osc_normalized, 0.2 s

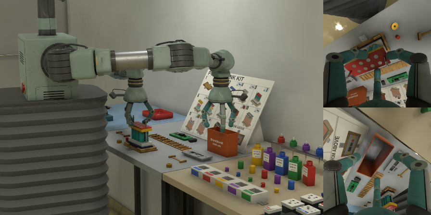R 627 -144 110, 0 0 -100, -97 -24 0, 85, tips 0 -51 147, 44 25 147, -44 25 146. L 362 67 93, 0 1 -100, -26 97 1, 48, tips 0 31 135, 28 -15 135, -28 -16 136. Base. Camera -219 -1910 577, 32 92 -20, 94 -33 -1

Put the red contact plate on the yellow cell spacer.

[0.000, 0.000, 0.000, 0.000, 0.000, 0.000, -0.20, 0.000, 0.000, 0.000, 0.000, 0.000, 0.000, 0.000, 0.000, 0.000, 0.000, 0.001, 0.012, 0.000, 0.000, 0.000, 0.36, 0.000, 0.000, 0.000, 0.019, -0.006, 0.007, -0.021, -0.004, 0.007, 0.000, 0.000, 0.000]
